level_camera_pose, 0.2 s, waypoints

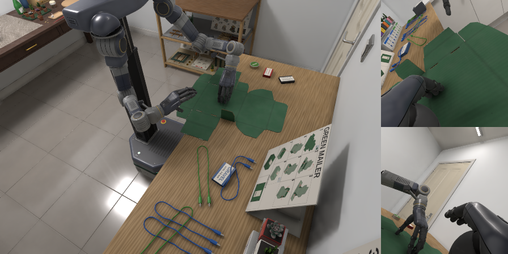R -53 727 757, 70 55 45, 46 -83 30, 96, tips 15 -12 123, 21 106 124, 4 106 125, -13 107 122, -28 104 102. L 138 833 910, 0 100 -2, 36 2 93, 96, tips 15 13 123, 21 -106 124, 4 -106 124, -13 -107 122, -28 -104 102. Base. Camera 848, -4 77 63, 100 5 0
R487682439570555545546417530096t500500500i500500500m500500500r500500500l500500500 L534708477500600498536502593096t500500500i500500500m500500500r500500500l500500500 B500500500

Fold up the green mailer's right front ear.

R480691442573552545545415527096t499499499 L534712478500600500536500593096t500501500m499499501
